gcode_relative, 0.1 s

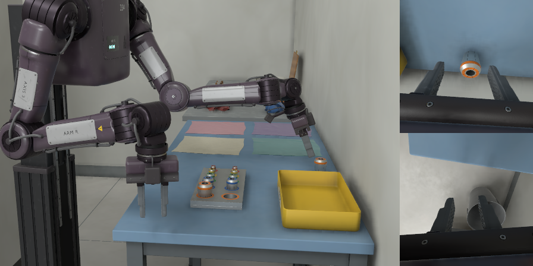R 342 -301 74, 0 1 -100, 93 37 0, 35. L 654 294 77, 37 4 -93, -13 99 -1, 66. Base. Camera 698 -1256 493, -25 94 -23, 97 25 0

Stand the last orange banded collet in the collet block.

T2 G91 G1 X5.7 Y2.9 Z0.3
